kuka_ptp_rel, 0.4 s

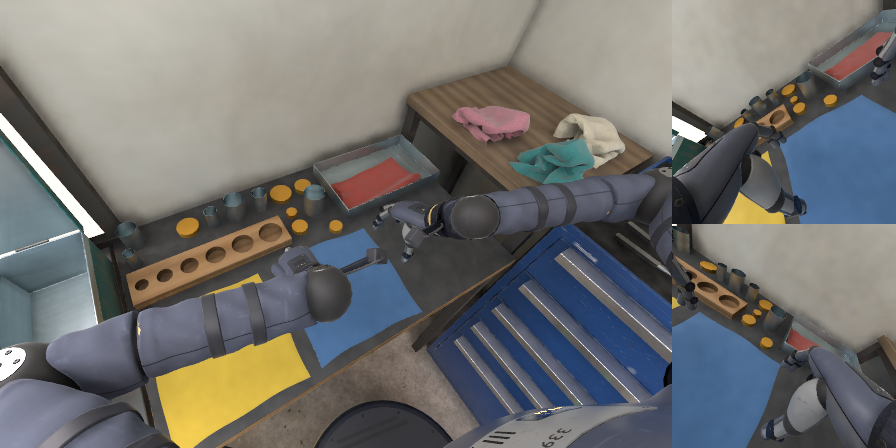R joints 74 43 -94 121 35 -67 80, 490 -78 87, 1 11 -99, 98 19 3, 85, tips 15 -4 124, 24 96 126, 6 97 126, -10 40 66, -22 39 60. L joints 73 46 -96 132 30 -87 104, 449 128 86, 5 -9 -99, -98 -20 -3, 85, tips 15 3 124, 24 -97 125, 7 -97 126, -10 -41 66, -22 -40 60. Torso joints 687. Base. Camera 170 213 665, 55 -26 -80, -33 -94 8

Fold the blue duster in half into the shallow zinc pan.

R: PTP_REL {A1 -5.00, A2 -2.20, A3 -2.31, A4 -0.60, A5 -6.95, A6 -0.26, A7 3.71}
R: GRIP(85.1)
L: PTP_REL {A1 -4.61, A2 1.07, A3 -3.34, A4 -1.08, A5 -6.56, A6 2.87, A7 1.77}
L: GRIP(84.4)
SET_torso({t1 1.8})
